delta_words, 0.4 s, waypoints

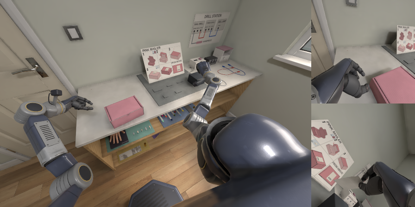R 329 395 764, 8 50 86, -31 -81 50, 0, tips 15 41 124, 16 54 125, 6 44 68, -10 41 60, -21 40 54. L -381 447 411, 60 74 29, 44 0 -90, 13, tips 15 -27 124, 15 -67 125, 7 -43 75, -10 -40 66, -22 -39 60. Base. Head -31 46. Camera 592, 0 72 69, 100 0 0

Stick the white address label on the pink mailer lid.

R left 49 near 29 tipaway 0t500503499i500497499m500500500r499500499l500500500 L near 1 tipaway 0 open 1t500501500i500500500m500500500r500501500l500501499 B500500500
